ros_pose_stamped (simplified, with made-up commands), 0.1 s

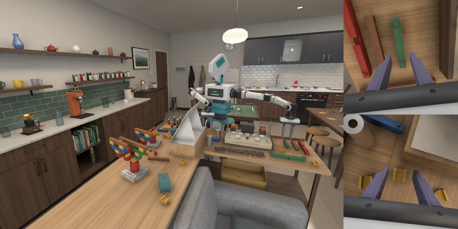R 541 147 59, 35 20 -91, 49 -87 0, 58. L 294 767 67, 0 0 -100, 33 -94 0, 44. Base. Camera 1875 955 660, -69 -67 -28, -69 72 -3
right_pose: {position: {x: 0.5410, y: 0.1470, z: 0.0587}, orientation: {x: -0.946, y: -0.249, z: -0.201, w: 0.052}}
right_gripper: {position: 0.0582}
left_pose: {position: {x: 0.2936, y: 0.7670, z: 0.0672}, orientation: {x: 0.986, y: 0.168, z: -0.001, w: 0.002}}
left_gripper: {position: 0.0437}
base: {forward: 0.0000, left: 0.0000, turn_left: 0.000}

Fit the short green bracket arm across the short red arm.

right_pose: {position: {x: 0.5400, y: 0.1480, z: 0.0337}, orientation: {x: -0.946, y: -0.250, z: -0.202, w: 0.052}}
left_pose: {position: {x: 0.2936, y: 0.7660, z: 0.0432}, orientation: {x: 0.986, y: 0.167, z: 0.000, w: 0.002}}
